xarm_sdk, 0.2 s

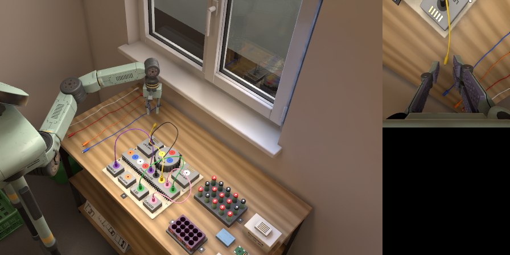R 814 23 924, -6 -5 -100, -66 75 0, 28. Base. Camera -35 -1012 2170, 52 47 -71, 70 -71 4
arm.set_servo_cartesian([814.0, 22.8, 923.7, 179.9, -4.1, -138.8])
arm.set_gripper_position(196)
base.move(0.0, 0.0, 0.0)

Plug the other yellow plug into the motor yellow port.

arm.set_servo_cartesian([818.1, 29.2, 872.8, 179.9, -1.3, -147.6])
base.move(0.0, -0.1, 0.0)
